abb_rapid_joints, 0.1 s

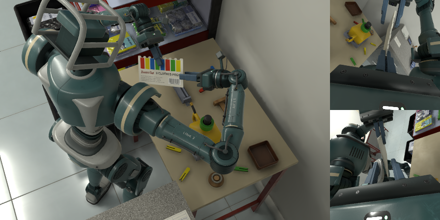R joints 61 92 -59 116 -19 80 -47, 298 -244 415, -20 91 -36, 82 -4 -57, 34. L joints 64 12 -54 109 -78 73 13, 299 -129 410, -39 -77 -51, -82 4 57, 2. Torso joints 457. Base. Camera -467 -661 1596, 43 29 -86, 57 -82 1
T_ROB_R: MoveAbsJ [61.2,92.5,-58.7,116.4,-19.5,79.6,-46.8], vmax, fine, tool0;
T_ROB_R: g_MoveTo 34.1;
T_ROB_L: MoveAbsJ [64.3,11.6,-53.9,108.7,-78.0,73.0,12.6], vmax, fine, tool0;
T_ROB_L: g_MoveTo 2.4;
Set_torso [456.9];
Set_base [0.0,0.0,0.0];

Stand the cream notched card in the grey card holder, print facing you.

T_ROB_R: MoveAbsJ [61.8,93.0,-57.5,111.1,-18.5,85.6,-47.2], vmax, fine, tool0;
T_ROB_R: g_MoveTo 37.2;
T_ROB_L: MoveAbsJ [65.3,12.0,-53.4,105.7,-76.3,75.6,8.1], vmax, fine, tool0;
T_ROB_L: g_MoveTo 0.4;
Set_base [-0.2,0.1,0.0];
